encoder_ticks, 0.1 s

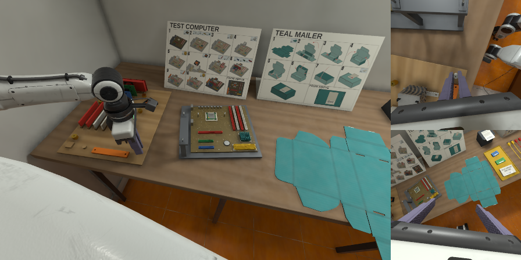R joints 120 56 -69 126 -72 107 -85, 369 -219 389, 42 3 -91, -34 -92 -19, 128. L joints 67 76 -81 122 78 -81 -9, 356 336 49, 0 0 -100, -82 -57 0, 13. Torso joints 385. Base. Camera 141 31 529, 59 26 -77, 40 -92 0
3411,2690,1263,3476,1227,3266,1085,128,2806,2917,1130,3440,2935,1123,1950,13,385,0,0,2048

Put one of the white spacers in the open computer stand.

3411,2691,1263,3476,1227,3266,1085,128,2812,2912,1134,3438,2941,1114,1952,10,385,0,0,2048
